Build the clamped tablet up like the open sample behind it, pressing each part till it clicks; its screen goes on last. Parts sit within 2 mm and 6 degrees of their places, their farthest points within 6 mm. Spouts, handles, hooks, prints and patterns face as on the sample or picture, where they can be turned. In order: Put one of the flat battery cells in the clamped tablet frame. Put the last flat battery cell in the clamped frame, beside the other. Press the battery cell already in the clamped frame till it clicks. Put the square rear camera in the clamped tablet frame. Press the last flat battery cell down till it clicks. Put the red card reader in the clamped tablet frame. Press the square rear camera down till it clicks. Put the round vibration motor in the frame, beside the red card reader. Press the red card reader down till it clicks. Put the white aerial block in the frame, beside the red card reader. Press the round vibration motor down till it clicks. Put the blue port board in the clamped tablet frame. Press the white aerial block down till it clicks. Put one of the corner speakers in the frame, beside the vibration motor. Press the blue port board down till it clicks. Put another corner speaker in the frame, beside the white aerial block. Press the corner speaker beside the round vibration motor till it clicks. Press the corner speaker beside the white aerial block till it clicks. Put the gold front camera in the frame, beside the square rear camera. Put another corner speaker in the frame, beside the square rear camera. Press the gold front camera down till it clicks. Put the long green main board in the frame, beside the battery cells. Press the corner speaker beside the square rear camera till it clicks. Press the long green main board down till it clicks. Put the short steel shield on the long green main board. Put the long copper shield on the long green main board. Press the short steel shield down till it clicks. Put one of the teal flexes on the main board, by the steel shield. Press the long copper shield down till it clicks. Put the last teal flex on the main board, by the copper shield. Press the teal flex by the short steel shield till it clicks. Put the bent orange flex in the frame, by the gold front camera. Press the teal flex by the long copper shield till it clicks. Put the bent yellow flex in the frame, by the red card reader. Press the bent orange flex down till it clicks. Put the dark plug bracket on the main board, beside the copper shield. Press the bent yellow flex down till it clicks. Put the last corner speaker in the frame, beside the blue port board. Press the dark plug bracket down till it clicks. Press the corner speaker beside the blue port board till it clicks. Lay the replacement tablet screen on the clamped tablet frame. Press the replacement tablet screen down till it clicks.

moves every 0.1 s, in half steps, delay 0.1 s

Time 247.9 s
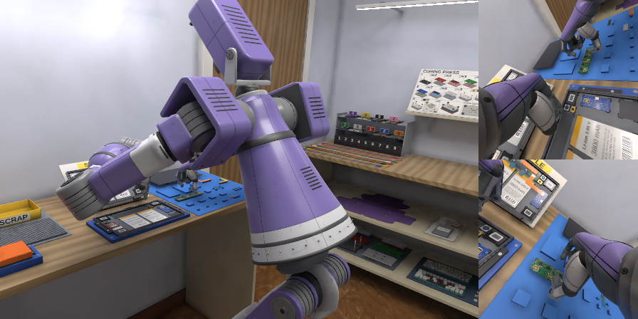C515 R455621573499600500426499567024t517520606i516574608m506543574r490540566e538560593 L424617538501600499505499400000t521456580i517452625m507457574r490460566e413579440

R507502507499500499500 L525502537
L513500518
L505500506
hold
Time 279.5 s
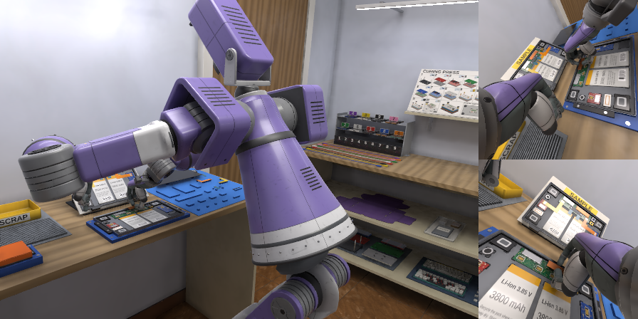C515 R415625532488599506427487568002t517533607i518557608m507544568r490541560e486560568 L388612495500600500505500400000t521456580i518452625m507457574r490460566e416554404

R500508500
R500506500
hold
R500502500i500498499
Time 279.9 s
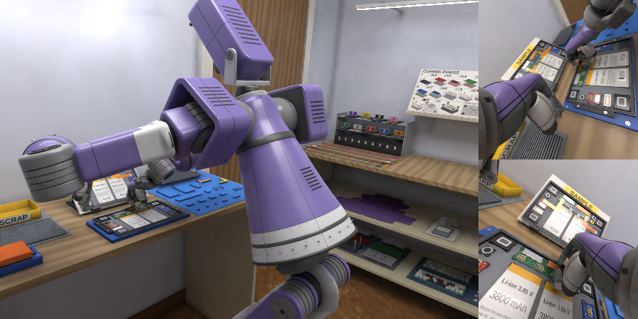C515 R415627532487599506428487568002t517534606i518557608m507544568r490541560e487561567 L388612495500600500505500400000t521456580i518452625m507457574r490460566e416554404

Rt500501500i500499500
Rt500499500i500501500
Rt500498500
Rt500497500i500502499
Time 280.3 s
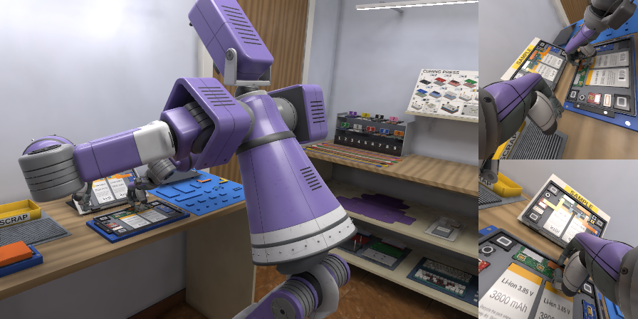C515 R415627532487599506428487568002t517533606i518558609m507544568r490541560e487561567 L388612495500600500505500400000t521456580i518452625m507457574r490460566e416554404

Rt500497500i499505499m500500502r500499502
Rt500499500m500500504r500499504
Rm500500505r500499505
Rm500500504
